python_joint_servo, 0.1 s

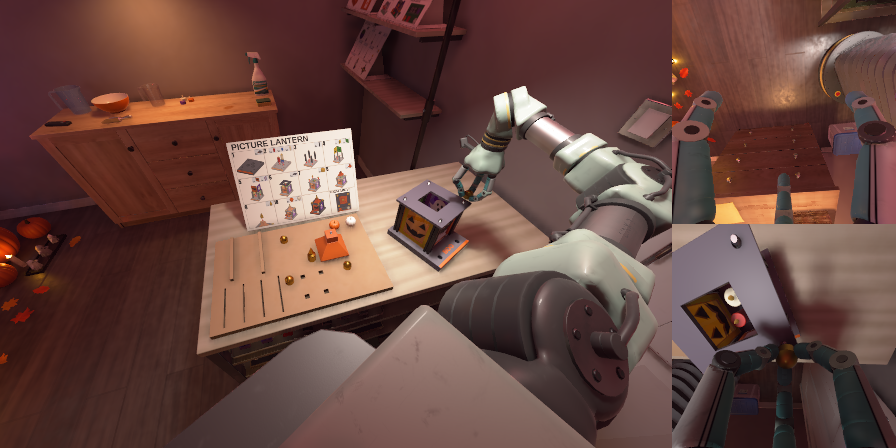R joints 121 101 -112 79 -137 119 -100, 262 -708 197, 1 0 -100, -79 -61 -1, 19, tips 0 -15 146, 16 12 146, -15 10 146. L joints 49 95 -37 116 -124 124 -110, 308 502 277, 0 0 -100, 0 -100 0, 142, tips 0 82 147, 71 -41 147, -71 -41 147. Torso joints 409. Base. Head -40 46. Camera 85 -53 645, 53 -45 -72, -65 -76 0
right.servo_j([2.108, 1.759, -1.949, 1.377, -2.397, 2.085, -1.739])
right.gripper.move(0.019)
right.move_thumb(0.000, -0.015, 0.146)
right.move_index(0.016, 0.012, 0.146)
right.move_middle(-0.015, 0.010, 0.146)
left.servo_j([0.856, 1.666, -0.639, 2.025, -2.169, 2.161, -1.922])
left.gripper.move(0.142)
left.move_thumb(0.000, 0.082, 0.147)
left.move_index(0.071, -0.041, 0.147)
left.move_middle(-0.071, -0.041, 0.147)
torso.move(0.409)
base.move(0.000, 0.000, 0.000)
head.move(-0.701, 0.800)

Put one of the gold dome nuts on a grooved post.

right.servo_j([2.179, 1.814, -1.997, 1.421, -2.378, 2.017, -1.703])
right.gripper.move(0.004)
right.move_thumb(-0.001, -0.003, 0.140)
right.move_index(-0.001, 0.002, 0.136)
right.move_middle(0.000, 0.003, 0.139)
left.servo_j([0.856, 1.668, -0.643, 2.026, -2.166, 2.156, -1.919])
